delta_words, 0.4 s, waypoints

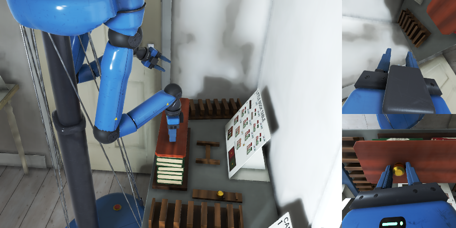R 21 977 1254, 0 100 0, -10 0 100, 38. L -17 841 1673, 74 58 35, -52 81 -25, 43. Base. Camera 1209, 1 57 82, 100 -2 0

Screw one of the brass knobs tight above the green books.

R right 0 ccw 50 L right 0 B500500500
